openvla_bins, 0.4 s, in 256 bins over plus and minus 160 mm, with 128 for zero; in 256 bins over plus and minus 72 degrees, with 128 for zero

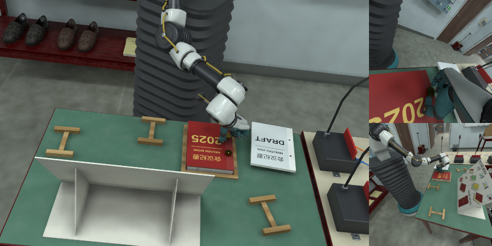R 153 55 1431, -11 74 66, 72 -40 56, 17, tips 17 26 107, 17 71 109, 6 44 74, -10 40 65, -22 39 59. Base. Camera 991, 11 -74 -66

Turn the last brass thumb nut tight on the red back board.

126 128 127 121 175 170 1 128 130 127 129 127 127 128 128 125 128 128 125 128 128 125 128 128 128
